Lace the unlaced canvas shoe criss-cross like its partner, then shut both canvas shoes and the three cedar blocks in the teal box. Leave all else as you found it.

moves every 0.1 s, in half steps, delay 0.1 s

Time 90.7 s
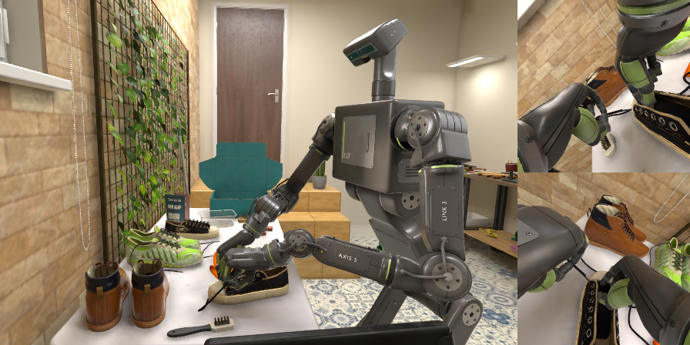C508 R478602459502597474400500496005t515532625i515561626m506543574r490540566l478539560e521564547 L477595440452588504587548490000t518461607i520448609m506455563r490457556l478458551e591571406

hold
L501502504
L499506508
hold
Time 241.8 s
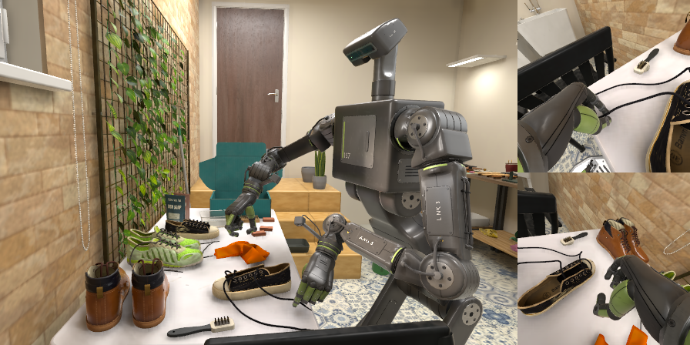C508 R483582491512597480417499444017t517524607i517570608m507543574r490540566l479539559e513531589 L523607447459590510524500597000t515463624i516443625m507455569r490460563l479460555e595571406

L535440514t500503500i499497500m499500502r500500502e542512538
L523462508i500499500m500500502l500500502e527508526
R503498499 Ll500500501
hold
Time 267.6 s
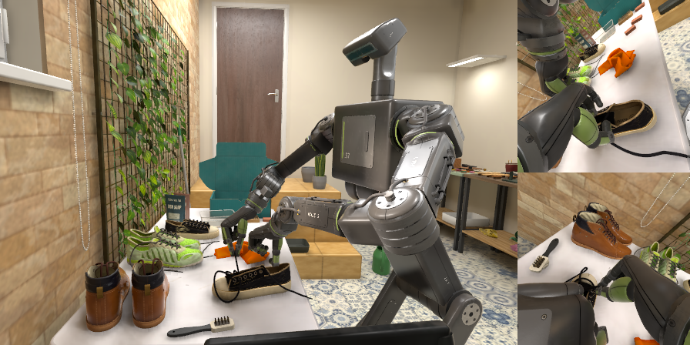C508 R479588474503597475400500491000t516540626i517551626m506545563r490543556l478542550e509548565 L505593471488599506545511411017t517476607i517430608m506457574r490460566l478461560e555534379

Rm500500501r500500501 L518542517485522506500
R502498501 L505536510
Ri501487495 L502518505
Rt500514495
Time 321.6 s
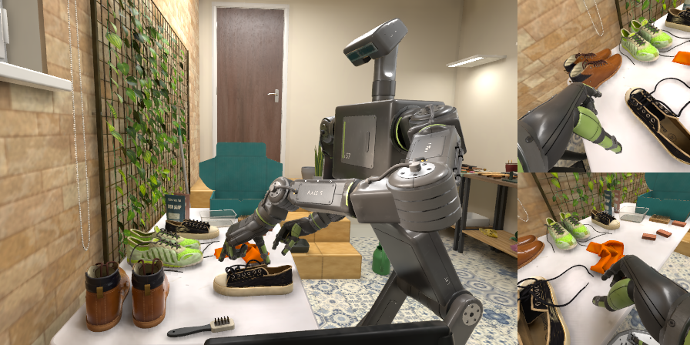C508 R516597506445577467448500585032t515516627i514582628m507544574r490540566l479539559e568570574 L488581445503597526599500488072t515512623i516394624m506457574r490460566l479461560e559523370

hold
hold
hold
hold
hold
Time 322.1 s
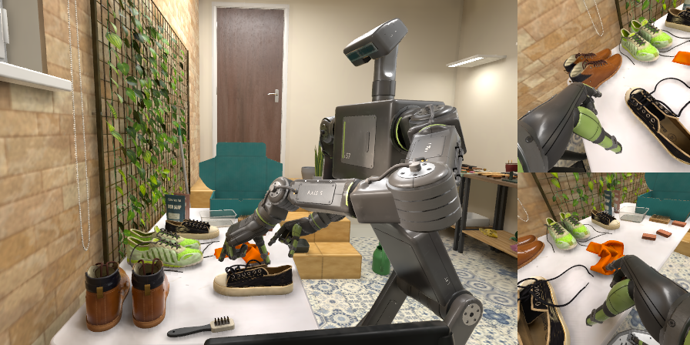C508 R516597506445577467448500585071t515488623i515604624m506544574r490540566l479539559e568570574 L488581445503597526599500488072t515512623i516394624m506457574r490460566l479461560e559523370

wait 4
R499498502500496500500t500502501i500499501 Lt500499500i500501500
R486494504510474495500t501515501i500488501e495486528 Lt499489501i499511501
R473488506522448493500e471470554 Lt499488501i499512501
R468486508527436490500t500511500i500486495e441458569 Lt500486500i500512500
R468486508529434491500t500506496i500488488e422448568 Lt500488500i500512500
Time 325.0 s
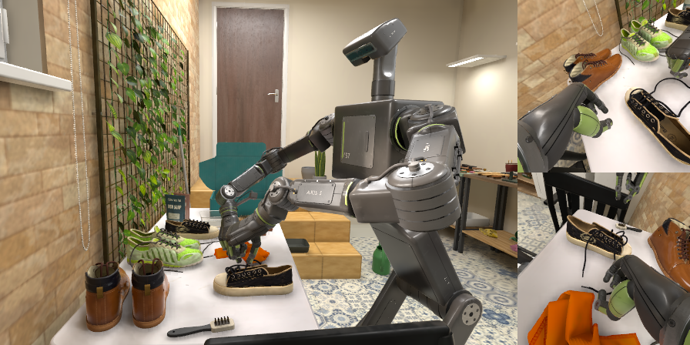C508 R483606512534594499495500400007t518531606i518563608m506543575r490540566l479539559e512533587 L488581446503597526599500488005t515468625i516440625m506457574r490460566l479461559e559523370

hold
hold
hold
hold
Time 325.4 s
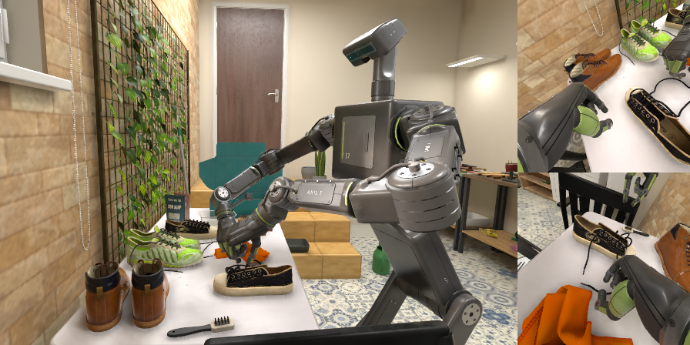C508 R482607512534594500501499400007t518531606i518563608m506543575r490540566l479539559e511533585 L489581446503597526599500488005t515468625i516439626m506457574r490460566l479461560e560523370

L501500498
hold
hold
R503500499
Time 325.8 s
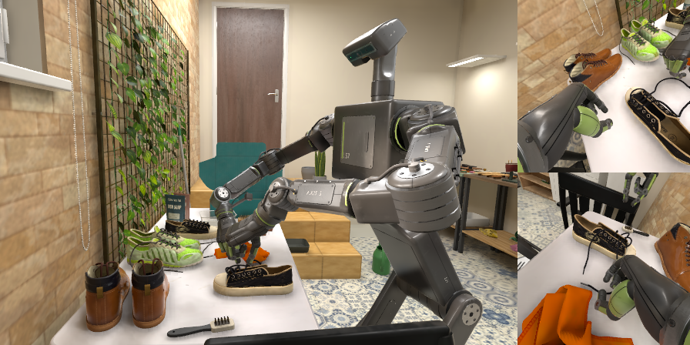C508 R482607512534594500501500400007t518531606i518563608m506543575r490540566l479539559e511533585 L488581445503597526599500488005t515468625i516439626m506457574r490460566l479461560e560523370

R497518497
R494538494
R496540494
R498530495
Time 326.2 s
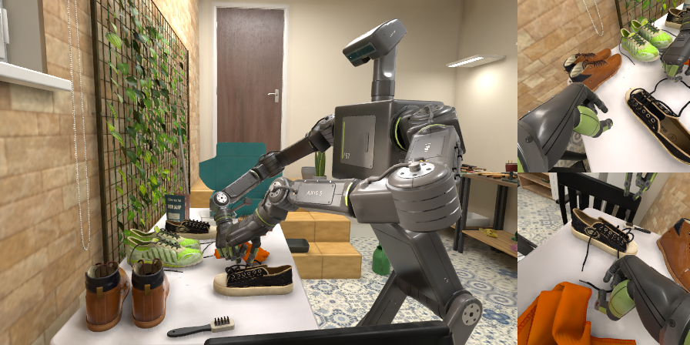C508 R481612511535594500501500400007t518531606i518563608m506543575r490540566l479539559e510536583 L488581445503597526599500488005t515468625i516439626m506457574r490460566l479461560e560523370

R501524498
R502520501
R503512499
R503504499
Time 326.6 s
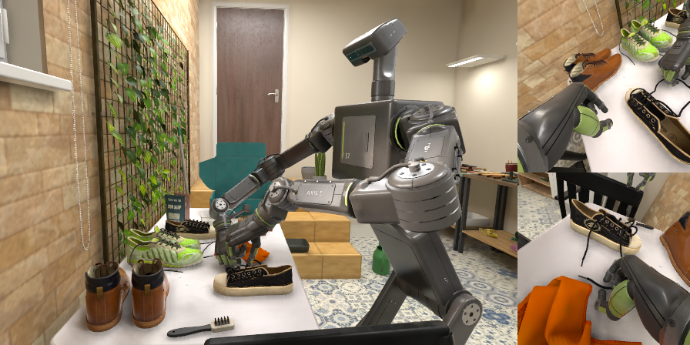C508 R481617511534594500501499400007t518531606i518563607m506543575r490540566l479539559e510539580 L488581445503597526599500488005t515468625i516439626m506457574r490460566l479461560e560523370

hold
Rt499504501i500496501
hold
Ri500495500
Rt499503500i500495500
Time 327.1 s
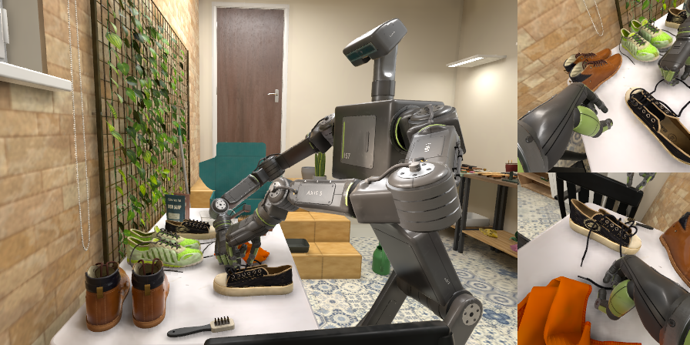C508 R481617511534594500501499400003t518534606i518560608m506543575r490540566l479539559e510539579 L488581445503597526599500488005t515468625i516439626m506457574r490460566l479461560e560523370

Ri500495500
Rt499497500i500495500
Ri500496500
Ri500496500
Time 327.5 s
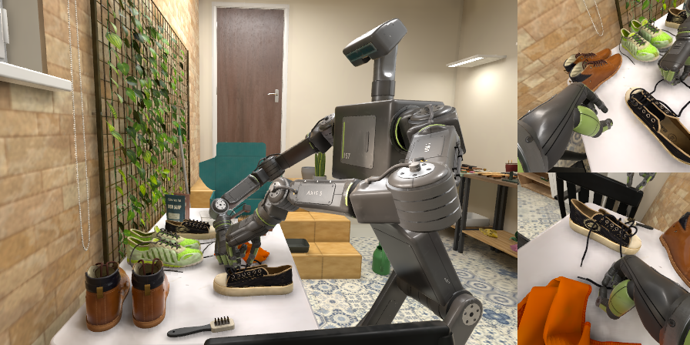C508 R481617511534594500501499400000t518536606i519554607m506543575r490540566l479539559e510539579 L488581445503597526599500488005t515468625i516439626m506457574r490460566l479461560e560523370

Ri501496500
hold
Ri500499500
Rt500501500i500499499m500500499
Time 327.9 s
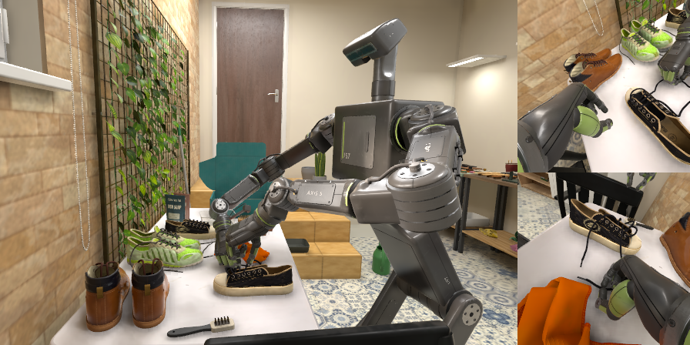C508 R481617510534594500501499400000t518534605i520550607m506543575r490540566l479539559e510539579 L488581445503597526599500488005t515468625i516439626m506457574r490460566l479461560e560523370

Rt500504499i500497498m500500497r500500497l500500498
Rt500505499i501495497l501500497
Rt500505499m500500497
Rt500505499i501494497m500500497r500500497l501501497
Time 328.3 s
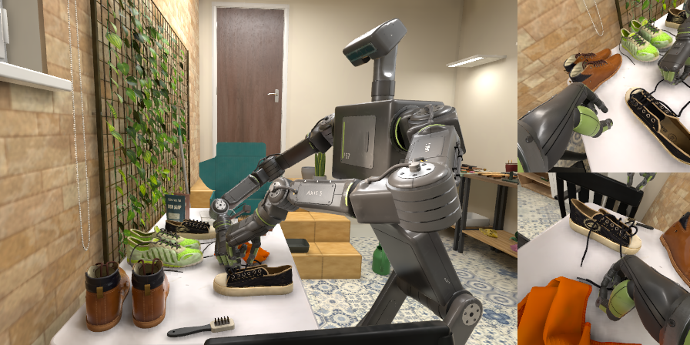C508 R481617511534594500501499400000t518535605i519550607m506543572r490540564l479539558e510539579 L488581445503597526599500488005t515468625i516439626m506457574r490460566l479461560e560523370

Rm500500497
Rt500505498m500500497r500500497l500500498
Rt500506498i501493496m500500497r500501497l500500498
Rm500500497l500500498
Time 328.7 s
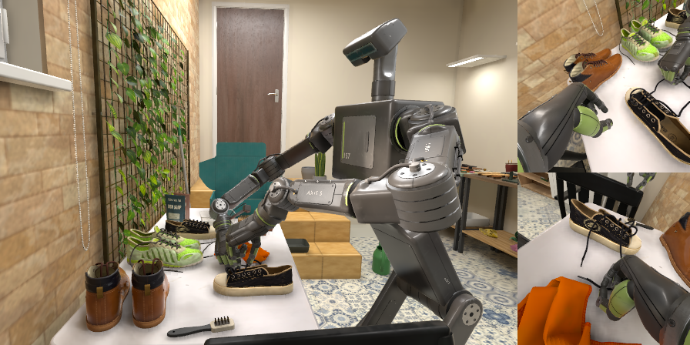C508 R481617511534594500501499400000t518536605i519550607m507544569r490540561l479540555e510539579 L488581445503597526599500488005t515468625i516439626m506457574r490460566l479461560e560523370

R503500503m500500497r500501497l500501498
R504496501m500500497l500501498
R504494501r500501498
R504490501m500501498l500501499
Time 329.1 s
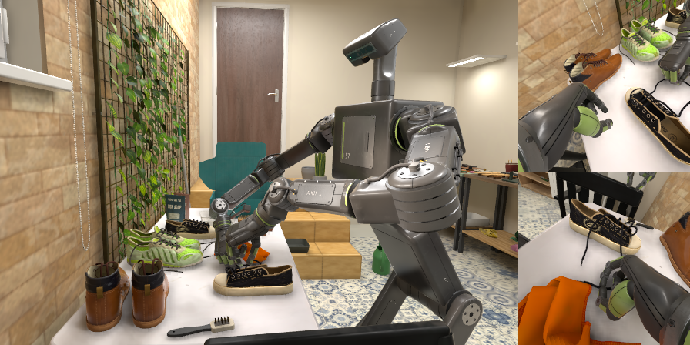C508 R481617511534594500501500400000t518536606i522549608m507544565r490541558l478541552e510539580 L488581445503597526599500488005t515468625i516439626m506457574r490460566l479461560e560523370

R502484501t499505498i498495496r500501499l500501499
R502476501t499503499i498497497m500501500r500501500l501500500
R502476501m500500502r500501501l501499501
Ri498497498r500500502l501499502
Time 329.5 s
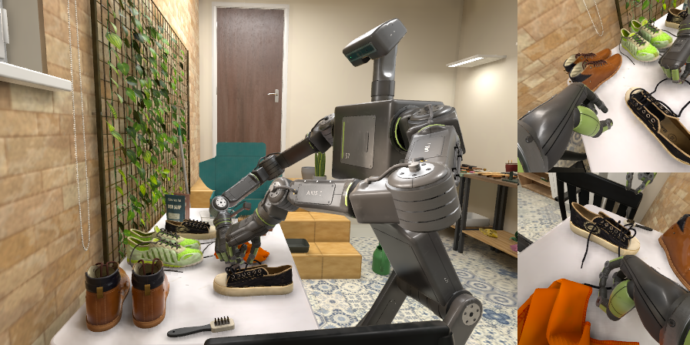C508 R481614511534594500501500400000t518536606i522549608m507545563r490542556l478542551e510538581 L488581445503597526599500488005t515468625i516439626m506457574r490460566l479461560e560523370

Rt501503499m500499502
Rm500500502r500500502
Rl500500501
Rm500500501
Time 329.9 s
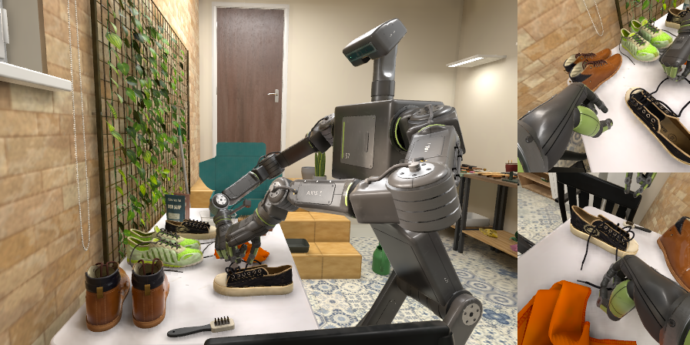C508 R481613511534594500501500400000t517536606i520549608m507544566r490542559l479541553e510537582 L488581445503597526599500488005t515468625i516439626m506457574r490460566l479461560e560523370

R503480499
R501446498
R495418490498516506500e502458537
R488410479491546514500e520448560
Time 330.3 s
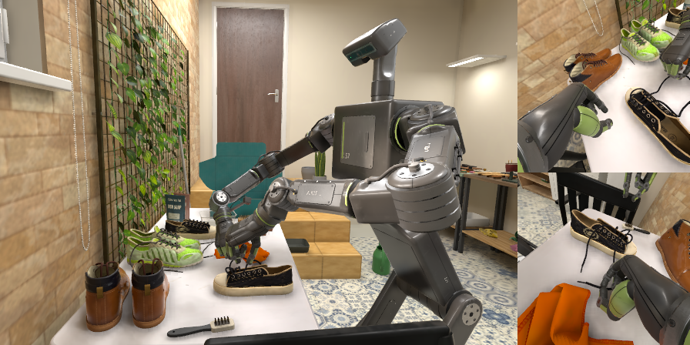C508 R481608511534594500501500400000t517536606i520549608m507544567r490542559l478541554e510535583 L488581445503597526599500488005t515468625i516439626m506457574r490460566l479461560e560523370

R488416473487560519500
R490432473488556517500t501504499
R489444475489548515500t501503499
R489448475487546514500e519488524
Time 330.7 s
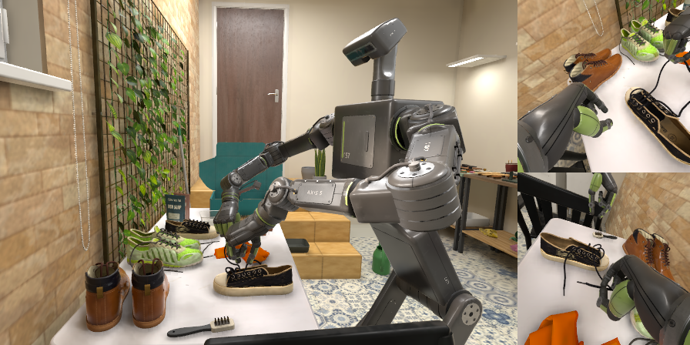C508 R477591505519597484466491407000t517536606i520549608m507544567r490542559l478541554e515525595 L488581445503597526599500488005t515468625i516439626m506457574r490460566l479461560e560523370

R491452476487544513500e522506516
R495460477489542513500t501504499e527526509
R497462478491542514500t501503499e532548500
R497464478491544514500t501504499i501495497e534568488
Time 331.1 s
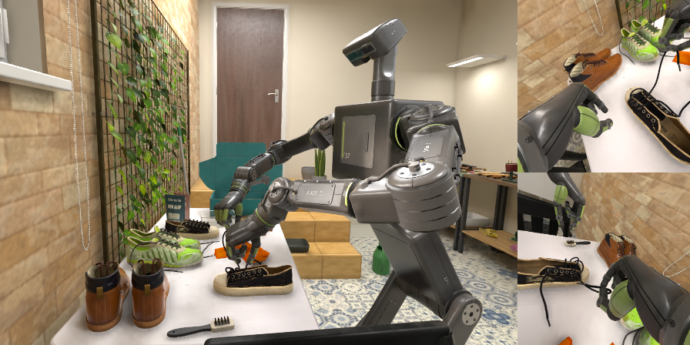C508 R474581500502596472439479423000t517536606i520549608m507544567r490542559l478541554e520525599 L488581445503597526599500488005t515468625i516439626m506457574r490460566l479461560e560523370

R498474480491544514500t501504498m500500499r500500499l500500499e544588477 L502500507503494499500
R511506485494546517500e561608464 L500508532510478491500
R527538490498550518500t501505498i500494496m500500498r500500498 L500516555514466484500
R538562494499552521500t501506497m500501498l500501499 L500526563515464482500
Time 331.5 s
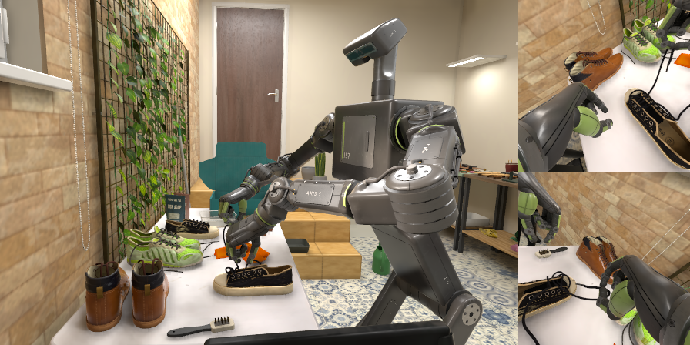C508 R474578496483594469421468447000t517536606i521549608m507544566r490542559l478541553e530543595 L488582448504596529600497495005t515468625i516439626m506457574r490460566l479461560e558525372

R543574498500550519500t501507497i500493495m500501498r499501498l500501499 L500532561514466484500
R537568491502538513500m500501498l500501499 L500538555513468486500
R525552481501522509500 L502538551513472487500
R512528483502508505500 L500526532507482492500
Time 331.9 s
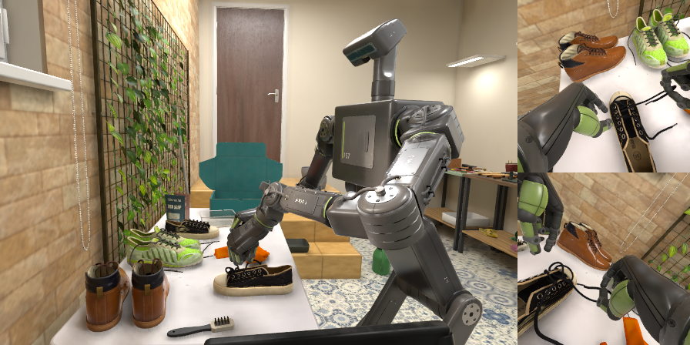C508 R481592495462590479412458477000t517536606i520549608m507545564r490543557l478542552e552564582 L488589462507591541597483520005t515468625i516439626m506457574r490460566l479461560e551535382

Rt501504498i500495496
R501500498i500496497m500499501r500500501l501499501
Rm500499502r500499501
Rm500499503r500499502
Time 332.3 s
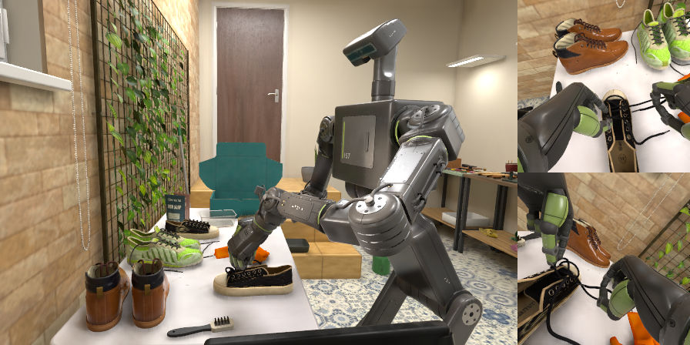C508 R482595493460589481412456480000t517536606i519549608m507545563r489543557l478542552e555567578 L488592466507589544594479527005t515468625i516439626m506457574r490460566l479461560e550539387

Rl501499501
hold
Rm500500501
Rl500500501
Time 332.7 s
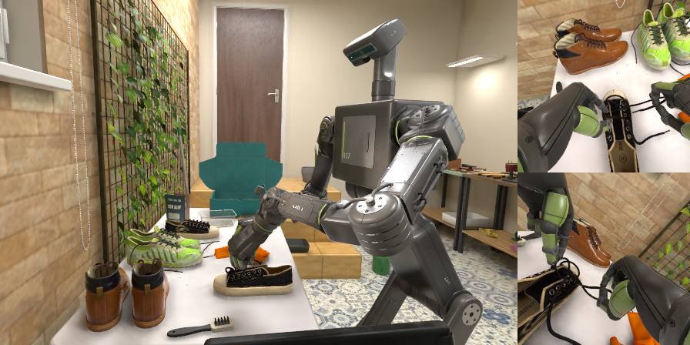C508 R482595493460589481413456479000t517536606i520549608m507544566r490542559l479540553e555567578 L488592466507589544594479527005t515468625i516439626m506457574r490460566l479461560e550539386

hold
hold
L513498513483516501500t500494500i500506500
L523502527467530504500
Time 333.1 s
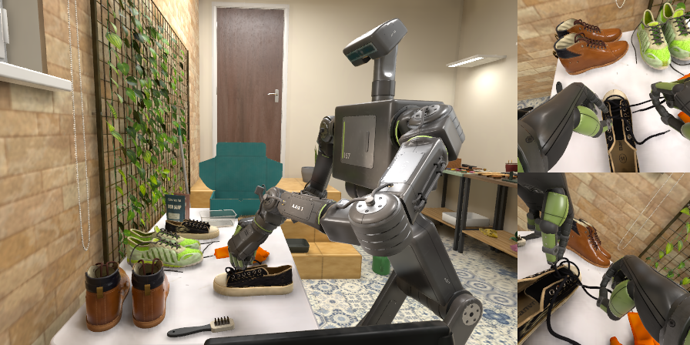C508 R482595493460590481413456479000t517536606i520549608m507544567r490542559l478540554e555567577 L488592466507589544594479527005t515468625i516439626m506457574r490460566l479461560e550539386

L523504531463532502500t500494500i501506500
L519510525470526502500t500494500i501507500
L513516517483514501500t500495500
L508522507494504500500t500496499i500505499
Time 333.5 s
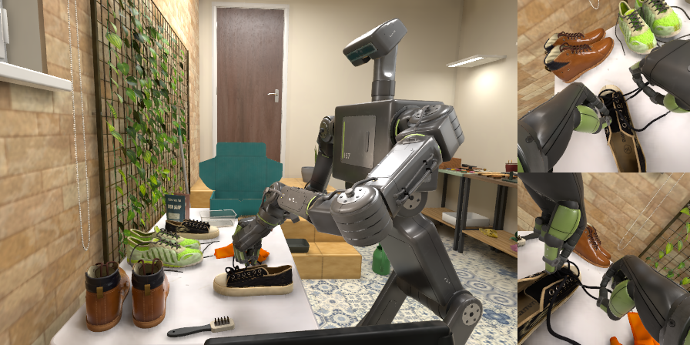C508 R482596493460590481413456479000t517536606i520549608m507544567r490542559l478540554e555567577 L492594470512597520598486510000t515461625i516446626m506457574r490460566l479461560e543537393

L501522503t500492497i501509497m500500498r500500498l500500498e497504508
L495520502t500494498i501506498m500500497r500500497l500500497
L486512504m500500497r500500497
L480506504m500500497r500500497l500499498
